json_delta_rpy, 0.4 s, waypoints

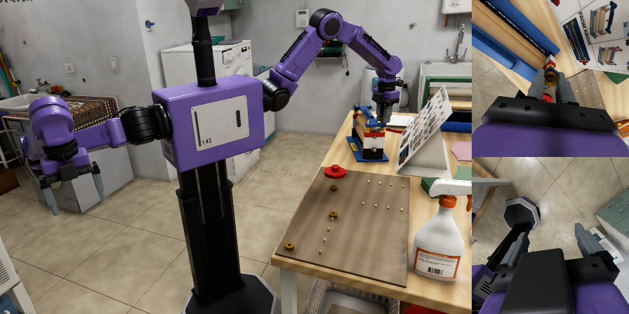R 258 -460 270, 0 0 -100, 0 -100 0, 94. L 201 695 192, 0 1 -100, 99 -12 0, 26. Base. Camera 1044 -433 661, -81 42 -42, 49 87 -9

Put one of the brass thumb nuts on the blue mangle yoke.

{"right": {"position": {"x": 0.7, "y": 0.0, "z": -0.2}}, "left": {"position": {"x": 0.0, "y": 0.1, "z": -0.1}, "rotation": {"roll": -0.1, "pitch": 0.0, "yaw": 0.0}, "grip": 0.38}}
